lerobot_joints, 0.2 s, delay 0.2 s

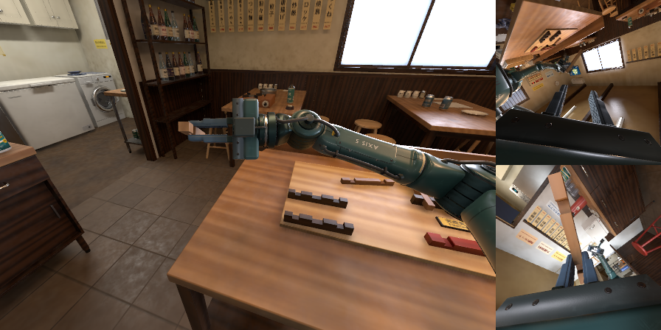R joints 81 47 -71 108 -39 23 -111, 482 0 279, 21 98 0, -49 10 -86, 15. L joints 15 114 -26 96 22 75 -132, 401 365 298, 34 -94 -6, 80 26 54, 42. Torso joints 263. Base. Head -13 31. Camera 117 -20 414, 84 -19 -52, -22 -97 0
{"right_j1.pos": 80.8, "right_j2.pos": 47.3, "right_j3.pos": -70.6, "right_j4.pos": 108.1, "right_j5.pos": -38.8, "right_j6.pos": 22.9, "right_j7.pos": -110.7, "right_grip.pos": 14, "left_j1.pos": 15.1, "left_j2.pos": 114.2, "left_j3.pos": -25.6, "left_j4.pos": 95.6, "left_j5.pos": 22.1, "left_j6.pos": 74.6, "left_j7.pos": -132.5, "left_grip.pos": 38, "t1.pos": 263.0, "forward.pos": 0.0, "left.pos": 0.0, "turn_left.pos": 0.0, "pan.pos": -12.9, "tilt.pos": 31.0}

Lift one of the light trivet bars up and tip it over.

{"right_j1.pos": 81.0, "right_j2.pos": 47.3, "right_j3.pos": -70.7, "right_j4.pos": 108.1, "right_j5.pos": -38.8, "right_j6.pos": 22.9, "right_j7.pos": -110.6, "right_grip.pos": 0, "left_j1.pos": 34.3, "left_j2.pos": 106.0, "left_j3.pos": -44.1, "left_j4.pos": 99.2, "left_j5.pos": 19.6, "left_j6.pos": 76.4, "left_j7.pos": -126.2, "left_grip.pos": 38, "t1.pos": 262.1, "forward.pos": 0.1, "left.pos": -0.1, "turn_left.pos": 0.0, "pan.pos": -12.8, "tilt.pos": 31.0}
